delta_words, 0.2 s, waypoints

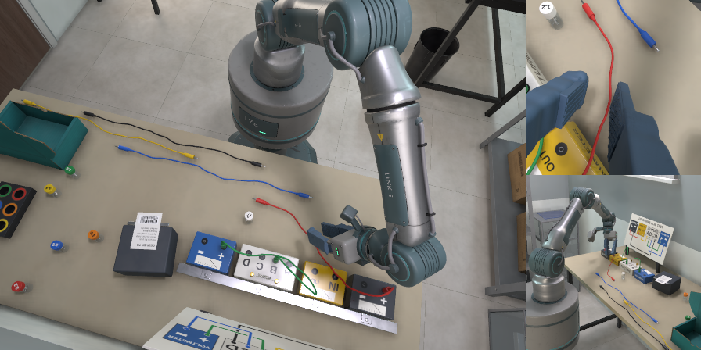R 176 731 196, -38 83 41, 89 21 40, 26. Base. Camera 830, 4 91 42, 100 -4 0

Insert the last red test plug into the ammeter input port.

R left 44 down 10 away 34 tipaway 13 ccw 11 tipleft 4 B501500500
